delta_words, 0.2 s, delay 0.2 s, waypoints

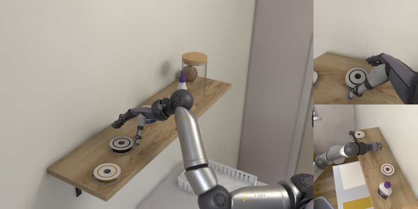R -101 616 978, -55 76 -35, -67 -15 72, 81, tips 12 -14 102, 18 90 104, 3 91 105, -11 93 101. Camera 663, 0 47 88, 100 1 0

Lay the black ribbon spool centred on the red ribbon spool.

R left 2 down 5 near 4 tipaway 0 close 1t500501500i500499501m500500500r498499500
